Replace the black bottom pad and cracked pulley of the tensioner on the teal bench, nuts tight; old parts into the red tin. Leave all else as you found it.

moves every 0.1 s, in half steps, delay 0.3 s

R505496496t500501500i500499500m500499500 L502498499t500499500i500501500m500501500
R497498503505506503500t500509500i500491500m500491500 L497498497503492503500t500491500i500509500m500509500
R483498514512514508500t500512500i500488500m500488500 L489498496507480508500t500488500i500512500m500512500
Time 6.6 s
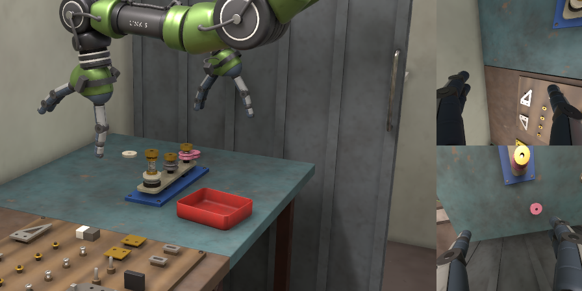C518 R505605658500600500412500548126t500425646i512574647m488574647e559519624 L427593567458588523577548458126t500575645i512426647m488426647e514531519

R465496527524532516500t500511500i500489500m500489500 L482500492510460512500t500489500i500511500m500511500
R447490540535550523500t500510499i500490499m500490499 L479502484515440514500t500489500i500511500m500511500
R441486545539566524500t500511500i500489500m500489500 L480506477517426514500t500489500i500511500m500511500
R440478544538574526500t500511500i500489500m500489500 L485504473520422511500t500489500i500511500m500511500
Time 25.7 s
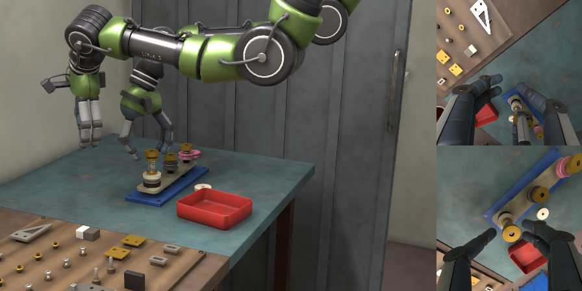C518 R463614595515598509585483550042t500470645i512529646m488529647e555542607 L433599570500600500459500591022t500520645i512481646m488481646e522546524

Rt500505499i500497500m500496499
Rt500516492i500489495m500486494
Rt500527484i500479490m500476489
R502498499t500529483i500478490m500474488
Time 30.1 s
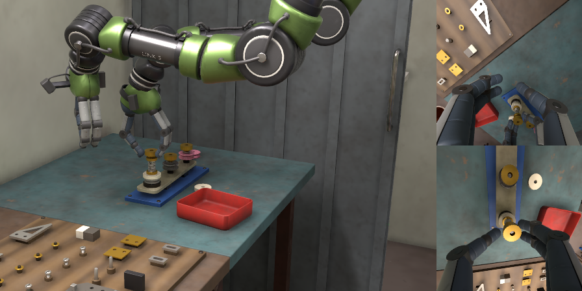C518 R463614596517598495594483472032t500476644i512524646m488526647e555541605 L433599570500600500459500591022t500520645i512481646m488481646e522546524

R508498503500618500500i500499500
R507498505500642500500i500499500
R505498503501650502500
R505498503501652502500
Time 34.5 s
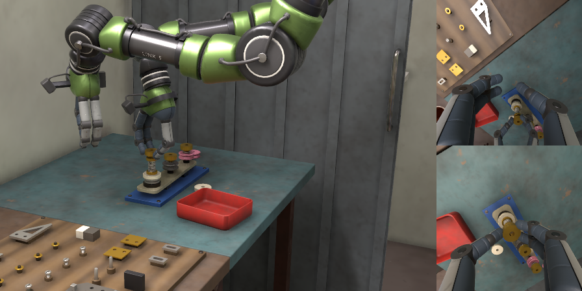C518 R465614595485598510420482557018t500484643i512518645m488519646e542532606 L434599570500600500459500591022t500520645i512481646m488481646e522546524

R498496510502348499500
R497496508503348500500
R494496508503348500500
R492496507501346502500
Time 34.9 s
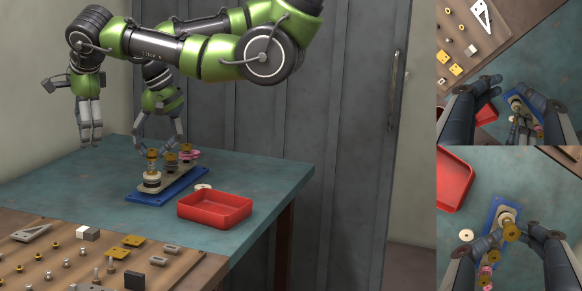C518 R465614595482598496403482483018t500484643i512518645m488519646e540530604 L434599570500600500459500591022t500520645i512481646m488481646e522546524

R493496504501346502500
R491496502501346502500
R493496501503346503500
R493496498503346503500
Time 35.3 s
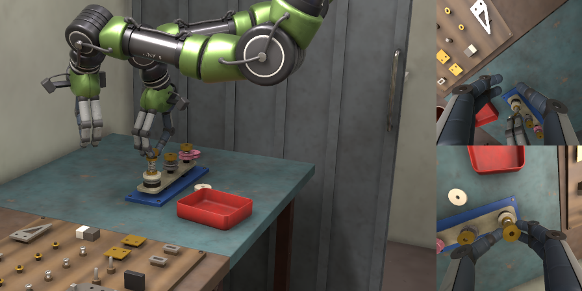C518 R465614596494598483462482409018t500484643i512518645m488519646e544534602 L434599570500600500459500591022t500520645i512481646m488481646e522546524

R495496497503346503500
R495496494501346502500
R498498494500354503500t500530483i500473488m500472487
R498496494500388503500t500511496i500490497m500490497
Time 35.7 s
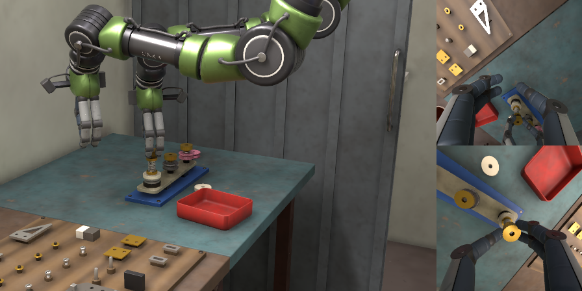C518 R464613596507598483538482409018t500484643i512518645m488519646e550538603 L433599570500600500459500591022t500520645i512481646m488481646e522546524

R500496497500428503500t500499500i500501500m500501500
R500498497500464503500t500498500i500502500m500502500
Rt500498500i500503500m500503500
Rt500497500i500503500m500504500
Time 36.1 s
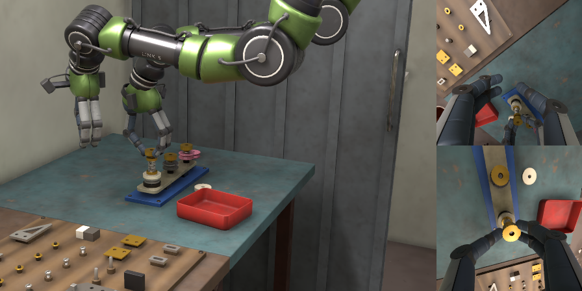C518 R463613596517598494591482462020t500482643i512519646m488520646e555541604 L433599570500600500459500591022t500520645i512481646m488481646e522546524

Rt500494501i500505500m500505500
Rt500494501i500505500
Rt500495501i500503500
R504498502t500497501
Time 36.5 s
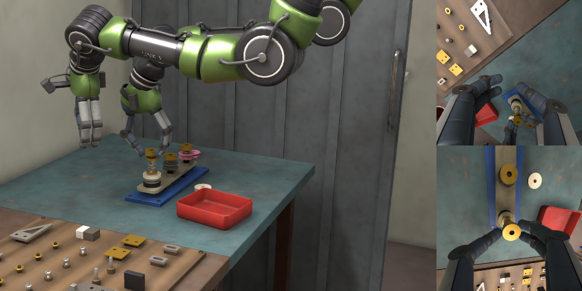C518 R463613595516599495594483471029t500478644i512524646m488525646e555542605 L433599570500600500459500591022t500520645i512481646m488481646e522546524

R504498502500508500500t500498501
R505498503500548500500
R507498505499596498500
R507498505500632500500
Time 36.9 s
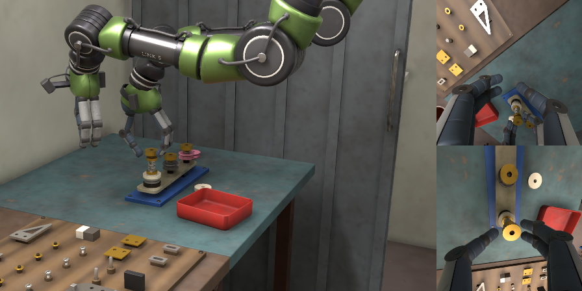C518 R463613596516599495594483471037t500473645i512527646m488527646e556542605 L433599570500600500459500591022t500520645i512481646m488481646e522546524

R505496506500648500500
R505498503501652502500
R505496503501652502500
R507498502503652500500
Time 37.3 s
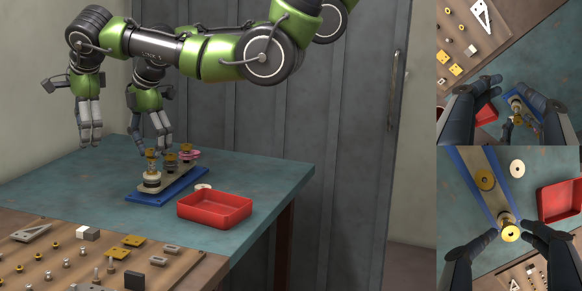C518 R464613596512598486565482426038t500472645i512527646m488527646e554540604 L433599570500600500459500591022t500520645i512481646m488481646e522546524

R507496502502652499500
R508498501502652499500
R507498499500650500500
R506498498500650500500
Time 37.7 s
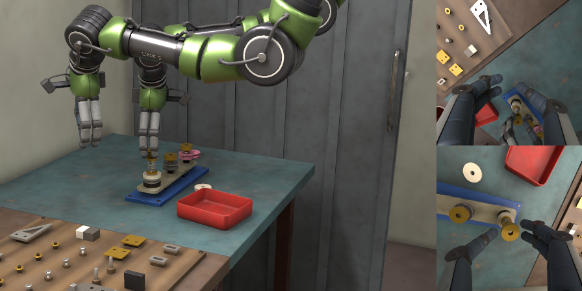C518 R464613596496598482483482403038t500472645i512527646m488527646e548536602 L433599570500600500459500591022t500520645i512481646m488481646e522546524

R506496498499650498500
R506496498499652498500
R504496499499652498500
R505498496499652498500
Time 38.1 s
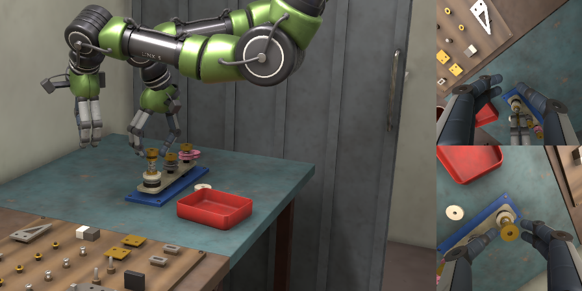C518 R464613595483598491414481453038t500472645i512527646m488527646e542531603 L433599570500600500459500591022t500520645i512481646m488481646e522546524

R503498497499652498500
R502498496499652498500
R500498497499652498500
R500498497497652500500
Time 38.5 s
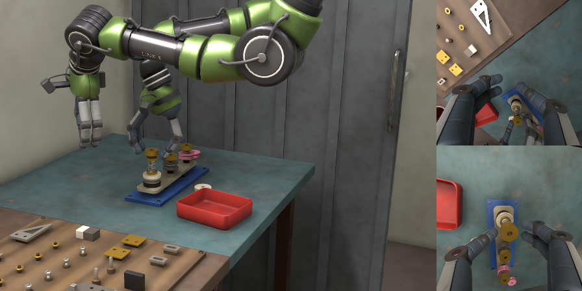C518 R464613595484598509414482548038t500472645i512527646m488527646e541531606 L433599570500600500459500591022t500520645i512481646m488481646e522546524

R500498500498652501500
R500498500498652501500
R498498501498652501500
R500498503498650501500
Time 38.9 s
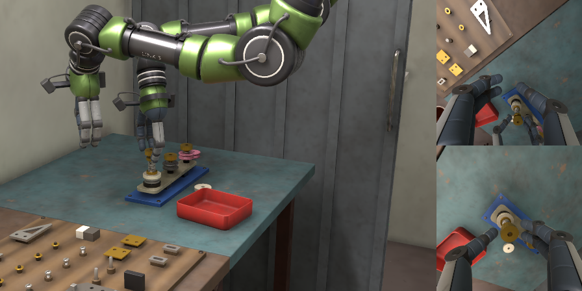C518 R464613595495598517473482595038t500472645i512527646m488527646e545535607 L433599570500600500459500591022t500520645i512481646m488481646e522546524

R498498501498644501500t500504500i500497500m500497500
R498498501498610501500t500511500i500489500m500489500
R500498500500572503500t500511497i500492498m500492498
R502498499500534503500t500502500i500499500m500499500
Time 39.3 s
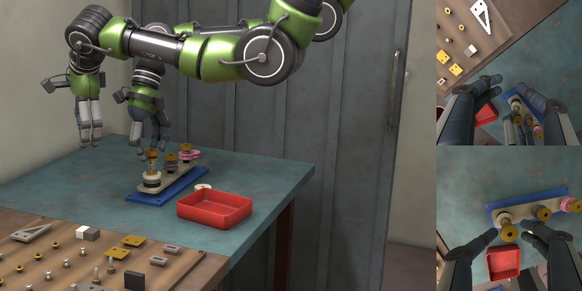C518 R464613595511598515557482580038t500472645i512527646m488527646e552540608 L433599570500600500459500591022t500520645i512481646m488481646e522546524

Rt500498500i500497500m500501500
R503496500500504500500t500516494i500488497m500487496
Rt500533482i500474489m500472489
R503498500t500535479i500472487m500470487
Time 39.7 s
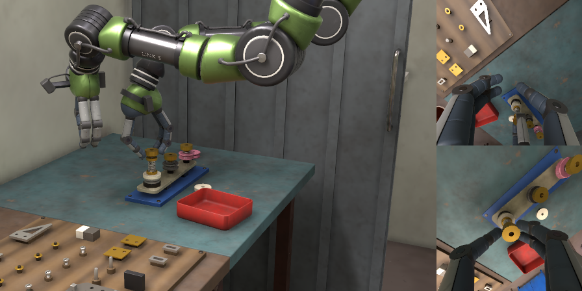C518 R463613595515599509585483550025t500479645i512521646m488522646e555542607 L433599570500600500459500591022t500520645i512481646m488481646e522546524

Rt500530484i500476489m500474489
R506496500500472500500
R507496499500426500500
R509496498500382500500t500531483i500474488m500473488
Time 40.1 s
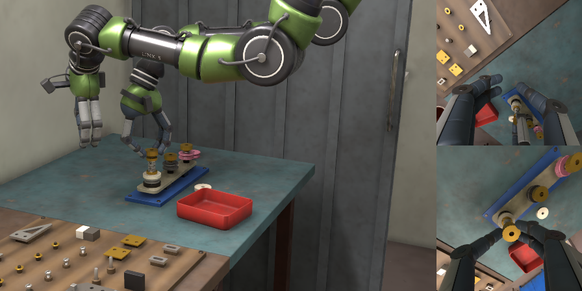C518 R463613595515598509585483549019t500483643i512518646m488520646e555542607 L433599570500600500459500591022t500520645i512481646m488481646e522546524

R509496498500358500500t500535479i500471485m500470485
R510498499500348500500t500538475i500468483m500467483
R511496501497346500500t500539473i500466481m500465481
R511496504499346498500m500465482
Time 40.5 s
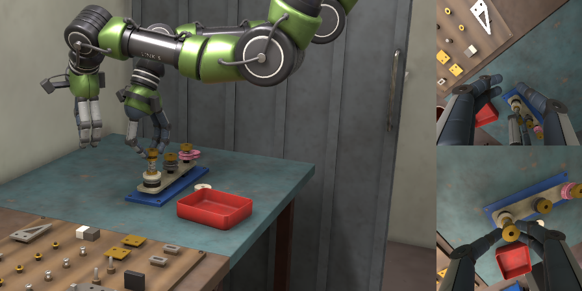C518 R463613595510598515556482581019t500483643i512517646m488519646e554541607 L433599570500600500459500591022t500520645i512481646m488481646e522546524

R510496505499348498500t500539474
R509496508499348498500
R508496509499348498500
R506496510502346499500
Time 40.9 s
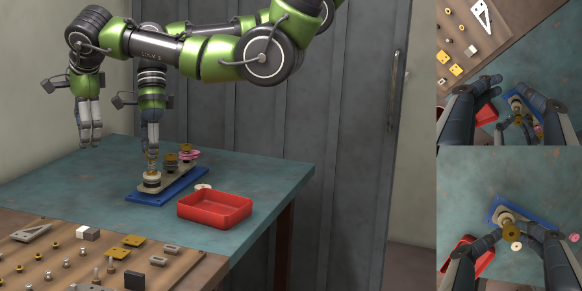C518 R464613594494598517472482594018t500483643i512517646m488519646e548537608 L433599570500600500459500591022t500520645i512481646m488481646e522546524

R503496510502346499500
R502496511502348499500
R501496510502348499500
R499496511502348499500
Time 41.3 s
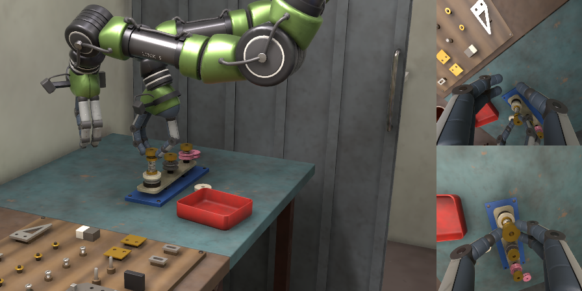C518 R465613595482598504405482526018t500483643i512517646m488519646e541531605 L434599570500600500459500591022t500520645i512481646m488481646e522546524

R498496510503348500500
R495496510503346500500
R495496507501346502500
R494496505501346502500
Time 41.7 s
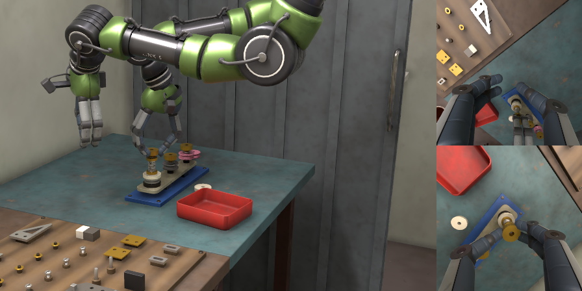C518 R465613596485598490414482452018t500483643i512517646m488519646e541530604 L433599570500600500459500591022t500520645i512481646m488481646e522546524

R493496504501346502500
R493496501503346503500
R494496500501346504500
R495496497500348503500
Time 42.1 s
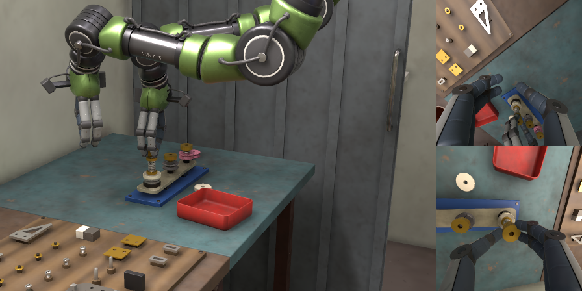C518 R464613596498598482484481403018t500483643i512517646m488519646e545534602 L433599570500600500459500591022t500520645i512481646m488481646e522546524

R496496495500348503500
R497496497500370503500t500521490i500481492m500481492
R499496496501408504500t500501500i500499500m500499500
R500496497500448503500t500499500i500501500m500501500
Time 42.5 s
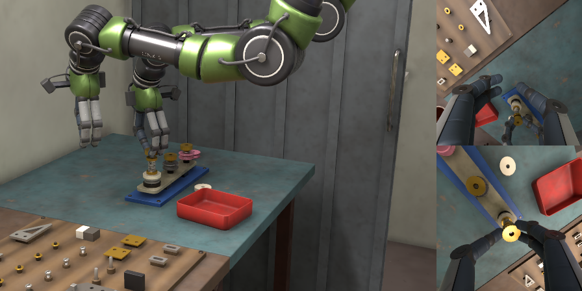C518 R464613596513598486566481427018t500483643i512517646m488519646e552539603 L433599570500600500459500591022t500520645i512481646m488481646e522546524

Rt500498500i500502500m500502500
Rt500497500i500503500m500503500
R501500502t500495501i500506500m500505500
Rt500493501i500506500
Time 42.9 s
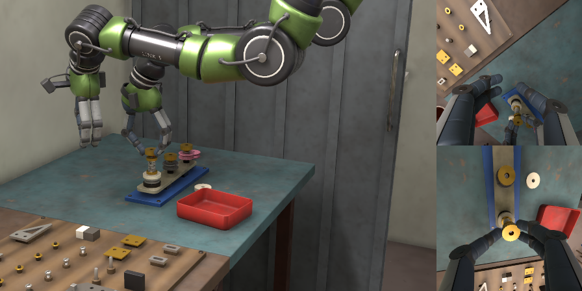C518 R463613596517598495594483470023t500480644i512520646m488521646e556542605 L433599570500600500459500591022t500520645i512481646m488481646e522546524

Rt500495501
Rt500497501
Rt500498501
R504498502m500501500
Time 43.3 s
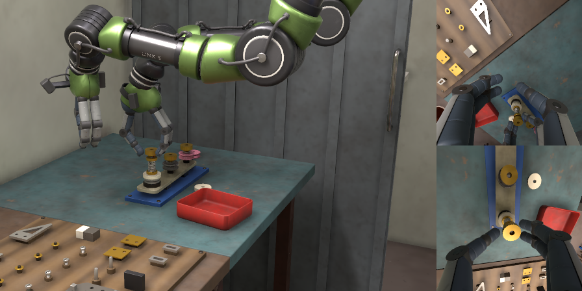C518 R463613596517598495594482471034t500475644i512526646m488526646e555542605 L433599570500600500459500591022t500520645i512481646m488481646e522546524

R505498503
hold
hold
hold
R506500500500548500500
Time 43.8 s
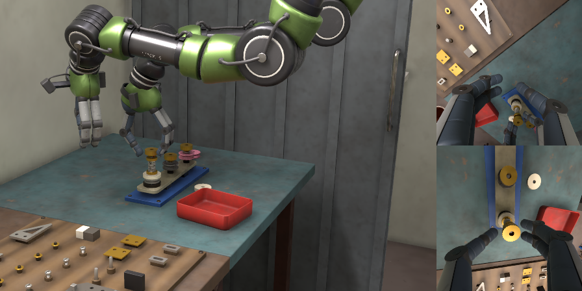C518 R463613596517598495594482471038t500472645i512527646m488527646e556542605 L433599570500600500459500591022t500520645i512481646m488481646e522546524

R506500500500598500500
R504498502500636500500
R504498505501648502500
R504496505501652502500
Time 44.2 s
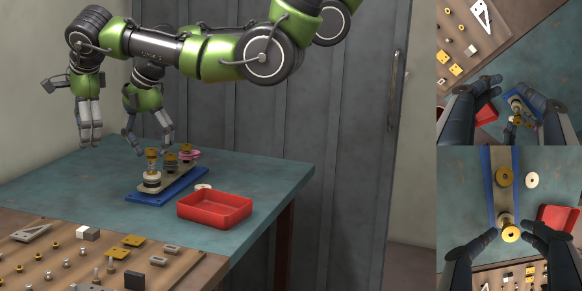C518 R464613596516598492589482459038t500472645i512527646m488527646e556542605 L433599570500600500459500591022t500520645i512481646m488481646e522546524

R507498502501652502500
R506496500503652500500
R507498502502652499500
R507498499502652499500
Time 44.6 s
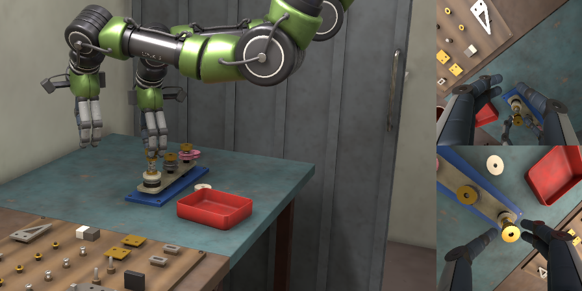C518 R464613596505598482527482405038t500472645i512527646m488527646e551539603 L433599570500600500459500591022t500520645i512481646m488481646e522546524

R507498499500652500500
R506496498500650500500
R507496499499650498500
R506496498499650498500
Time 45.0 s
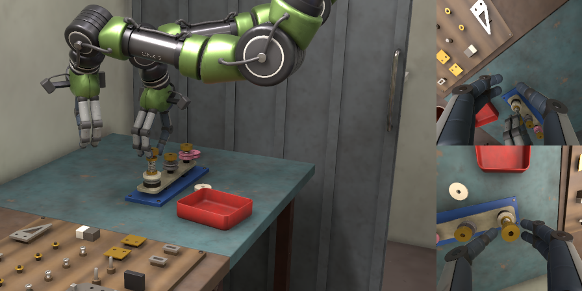C518 R464613596489598486443482420038t500472645i512527646m488527646e544533602 L433599570500600500459500591022t500520645i512481646m488481646e522546524

R506498498499652498500
R503496497499652498500
R503498497499652498500
R500498497499652498500
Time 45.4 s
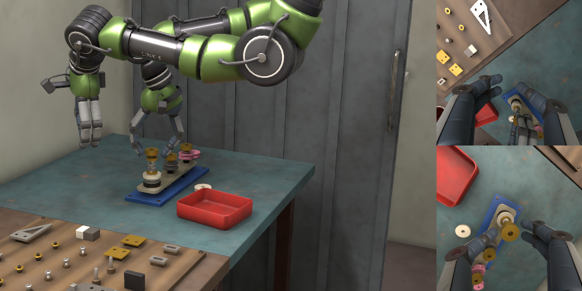C518 R464613595482598501402482505038t500472645i512527646m488527646e541530605 L433599570500600500459500591022t500520645i512481646m488481646e522546524

R502498496497652500500
R500498497498652501500
R500498500498652501500
R498498501498652501500
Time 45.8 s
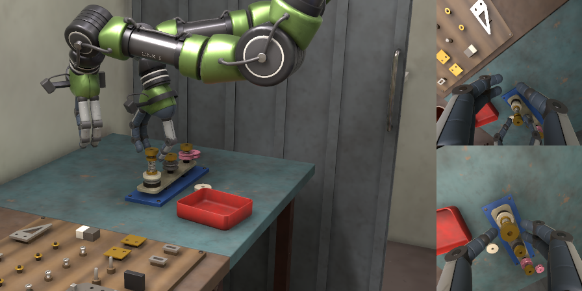C518 R464613595488598514434482573038t500472645i512527646m488527646e543533607 L433599570500600500459500591022t500520645i512481646m488481646e522546524

R498498501498652501500
R498498501498652501500
R498498501498644501500t500504500i500496500m500496500
R500498500497610503500t500511500i500488500m500489500
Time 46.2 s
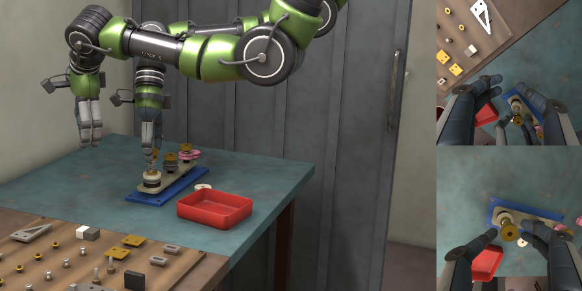C518 R464613595503598518517482597038t500472645i512527646m488527646e549538608 L433599570500600500459500591022t500520645i512481646m488481646e522546524

R502498499498570501500t500511497i500492498m500492498
R502498499498534501500t500502500i500498500m500498500
R503498500t500503499i500498500m500498500
Rt500521491i500483494m500482494
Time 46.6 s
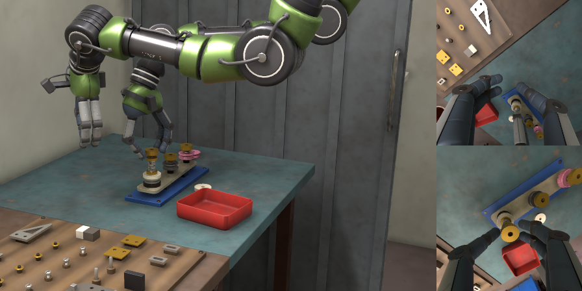C518 R463613595514598510580483558026t500478646i512521647m488521646e555541607 L433599570500600500459500591022t500520645i512481646m488481646e522546524

Rt500537479i500470486m500469486
Rt500542471i500465481m500463480
Rt500537476i500470485m500467483
R506496498500474500500t500539473i500468483m500463480
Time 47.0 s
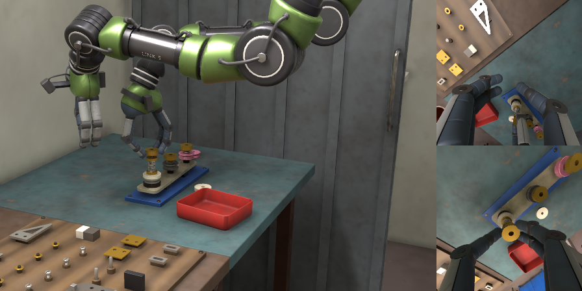C518 R463613595515599508585483550021t500481644i512518646m488520646e556542607 L433599570500600500459500591022t500520645i512481646m488481646e522546524

R509496495502426499500t500539474
R512496495502382499500
R512496495500358500500
R513496497499348498500
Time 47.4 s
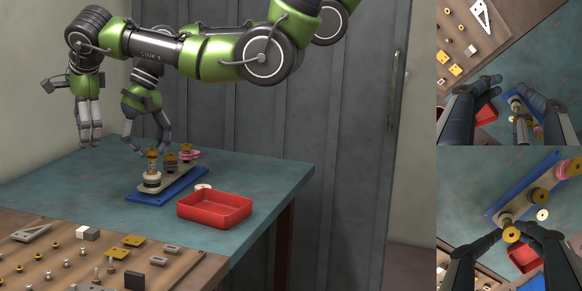C518 R463613595514599510581483556018t500483643i512515645m488520646e556542607 L433599570500600500459500591022t500520645i512481646m488481646e522546524

R514496498499346498500
R514496501499346498500
R514496504499346498500
R514496507499346498500
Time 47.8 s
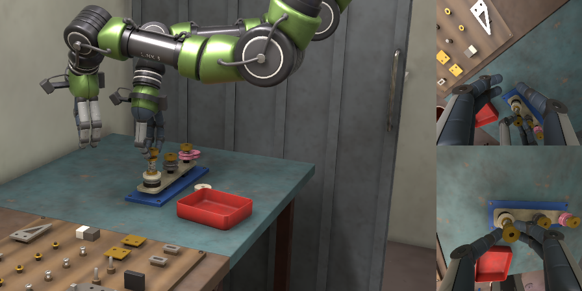C518 R463613594500598518505482598018t500483643i512515645m488520646e550538608 L433599570500600500459500591022t500520645i512481646m488481646e522546524

R511496509500346497500
R509496511500348497500
R508496512502348499500
R506496513502348499500t500538475m500462479
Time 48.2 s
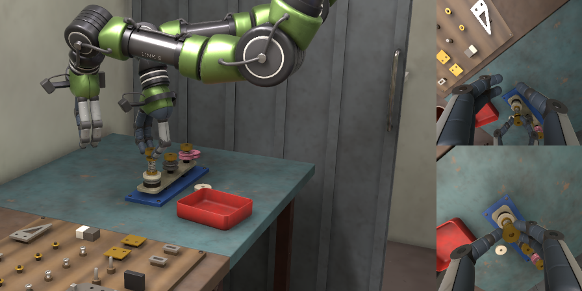C518 R464613594487598513434482573018t500483643i512515645m488520646e545534607 L433599570500600500459500591022t500520645i512481646m488481646e522546524

R503496513502346499500
R500496513502346499500
R498496513503346500500
R496496511503348500500
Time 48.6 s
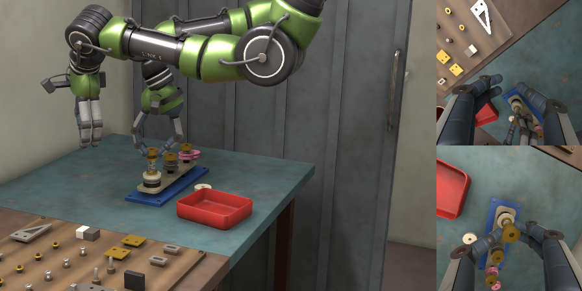C518 R465613595481598498402481494018t500483643i512515645m488520646e541531605 L434599570500600500459500591022t500520645i512481646m488481646e522546524

R493496511503348500500
R492496507503346500500
R491496505501346502500
R491496502501346502500
